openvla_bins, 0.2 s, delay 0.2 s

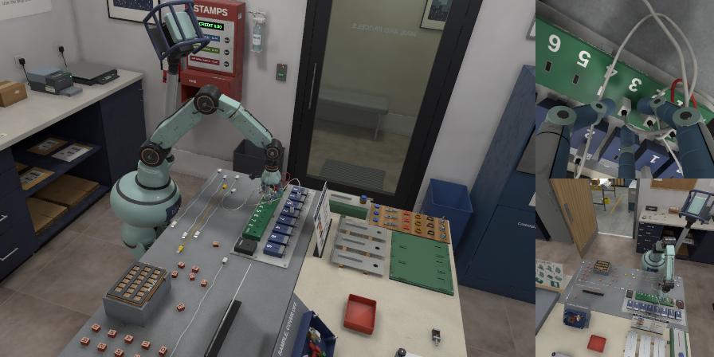R 8 85 1886, -6 85 52, 32 -48 82, 31, tips 0 -21 146, 20 14 148, -20 16 148. Base. Camera 2023, 8 -85 -53

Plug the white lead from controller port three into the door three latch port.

129 119 123 128 128 128 48 128 128 128 127 128 128 128 128 128 128 128 128
